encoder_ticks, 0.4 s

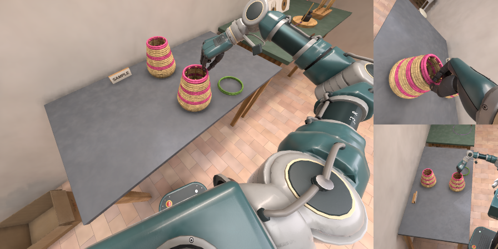R joints 80 73 -70 92 121 -70 -74, 532 -291 189, 28 7 -96, 10 99 10, 0, tips 15 35 124, 16 55 126, 7 44 64, -10 42 57, -22 41 52. Torso joints 629. Base. Camera 115 -30 534, 47 -19 -86, -38 -93 0
2957,2882,1251,3100,3430,1247,1210,0,15,35,124,16,55,126,7,44,64,-10,42,57,-22,41,52,629,0,0,2048

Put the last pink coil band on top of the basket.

2954,2884,1251,3098,3432,1248,1204,4,15,32,124,15,58,126,7,44,66,-10,42,58,-22,41,52,629,0,0,2048
